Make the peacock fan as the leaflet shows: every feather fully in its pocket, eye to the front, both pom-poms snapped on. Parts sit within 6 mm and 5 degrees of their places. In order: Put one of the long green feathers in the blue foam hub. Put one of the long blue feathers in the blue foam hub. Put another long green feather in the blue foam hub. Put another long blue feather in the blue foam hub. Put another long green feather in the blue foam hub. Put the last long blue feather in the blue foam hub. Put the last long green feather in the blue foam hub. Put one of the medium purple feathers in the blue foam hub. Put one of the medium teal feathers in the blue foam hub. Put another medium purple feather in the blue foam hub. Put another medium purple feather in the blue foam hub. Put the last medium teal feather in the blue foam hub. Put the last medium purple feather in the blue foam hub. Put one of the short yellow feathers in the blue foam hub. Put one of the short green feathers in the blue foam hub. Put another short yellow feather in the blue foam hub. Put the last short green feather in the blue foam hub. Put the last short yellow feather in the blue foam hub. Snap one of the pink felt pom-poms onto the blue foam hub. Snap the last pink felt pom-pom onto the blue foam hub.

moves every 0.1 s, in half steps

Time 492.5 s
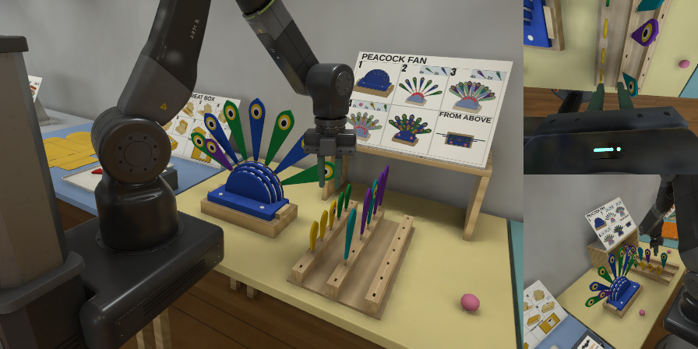C523 R542584429507600496593492465024e484452420

R557518434507530510500
R540522448504524507500
R523530466503514503500
R509532482501506502500
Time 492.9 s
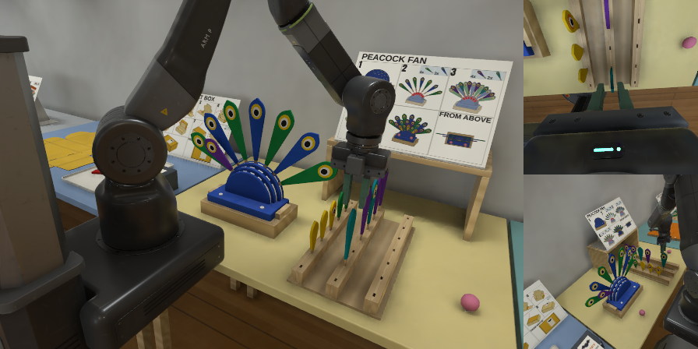C523 R552589417500600500586500449024e495457415

R502532493
R499522498
R498510501
hold
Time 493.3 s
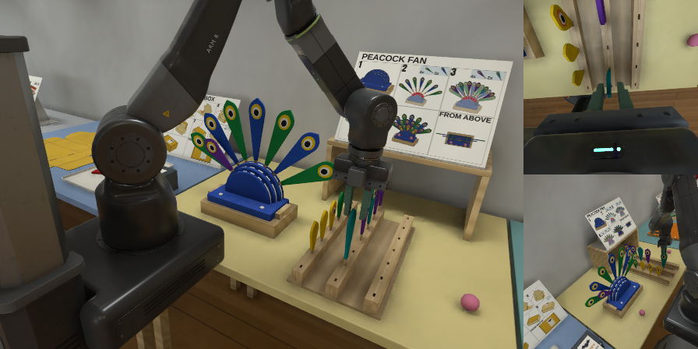C523 R553594417500600500585500448024e500460416

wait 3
R496498499
R494498502
hold
hold
